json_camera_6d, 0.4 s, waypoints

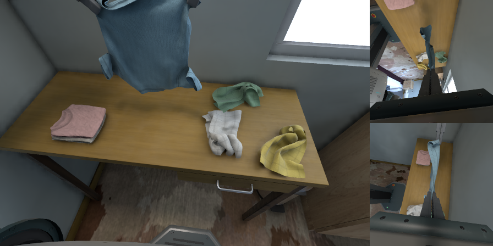R 21 -287 417, -42 51 75, 12 -79 60, 3. L -224 -295 457, 70 50 51, 12 -79 60, 3. Base. Head 7 53. Camera 1414, 0 -60 -80
{"right": {"position": [0.021, -0.287, 0.417], "rotation": [-0.899, -0.343, -0.271, 0.121, -0.792, 0.598], "gripper": 0.003}, "left": {"position": [-0.224, -0.295, 0.457], "rotation": [-0.704, 0.358, 0.614, 0.122, -0.791, 0.600], "gripper": 0.003}, "base": [0.000, 0.000, 0.000], "head": [0.122, 0.920]}

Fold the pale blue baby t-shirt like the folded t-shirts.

{"right": {"position": [0.016, -0.288, 0.418], "rotation": [-0.899, -0.344, -0.272, 0.122, -0.792, 0.597], "gripper": 0.006}, "left": {"position": [-0.229, -0.296, 0.458], "rotation": [-0.705, 0.355, 0.614, 0.123, -0.791, 0.599], "gripper": 0.000}, "base": [-0.001, -0.003, 0.001], "head": [0.120, 0.919]}
